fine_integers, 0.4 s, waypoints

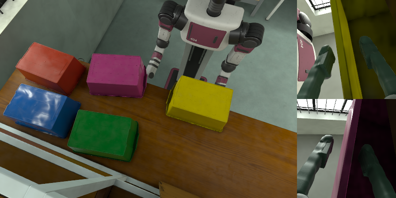R 292 -445 924, 27 -66 70, 95 28 -10, 40. L 286 87 923, 10 -76 64, 99 4 -11, 40. Camera 819 -23 1953, -33 -15 -93, -36 93 -2
29241,-44485,92369,4215,7421,-12526,4032,28598,8700,92290,5869,7686,-14714,3961

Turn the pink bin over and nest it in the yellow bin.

29252,-44490,92353,4218,7421,-12526,32,28580,8675,92306,5831,7711,-14633,0
